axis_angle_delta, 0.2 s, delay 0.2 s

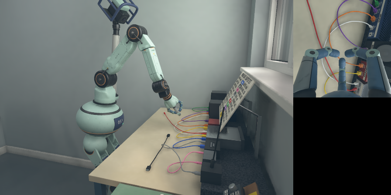R 470 79 98, 39 48 -79, 92 -22 32, 15, tips 0 -16 133, 14 8 133, -14 8 133. Base. Camera 692 -1206 487, -32 92 -21, 95 32 -3

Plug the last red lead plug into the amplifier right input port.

position: -5.8 9.7 0.0; rotation: -0.03 0.03 1.00 27.9; gripper: 1.6; thumb: 0.0 0.0 0.0; index: 0.0 0.0 0.0; middle: -0.1 0.0 0.0
base: 0.0 0.0 0.0
